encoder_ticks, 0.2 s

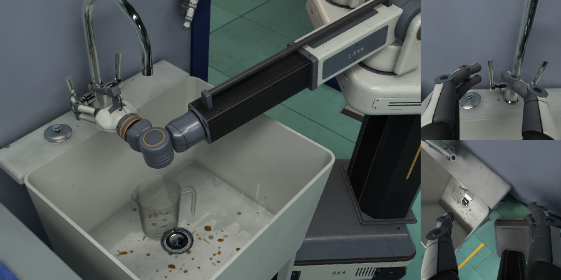R joints -15 106 34 9 -84 111, 547 8 461, 30 25 -92, -4 -96 -28, 126, tips 0 -75 146, 12 74 147, -12 74 147. L joints 29 79 250 92 -79 -12, 785 305 437, 65 -76 0, -76 -65 -1, 34, tips 0 26 146, 12 -25 147, -12 -25 147. Torso joints 603. Camera 597 1242 1140, -8 -74 -67, -100 7 4
1873,3251,34,2155,1089,3312,126,0,-75,146,12,74,147,-12,74,147,2379,2949,250,3100,1153,1915,34,0,26,146,12,-25,147,-12,-25,147,603

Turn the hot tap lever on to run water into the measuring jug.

1873,3251,34,2155,1089,3312,126,0,-75,146,12,74,147,-12,74,147,2373,2948,251,3101,1158,1915,30,0,23,145,12,-23,146,-12,-23,146,603
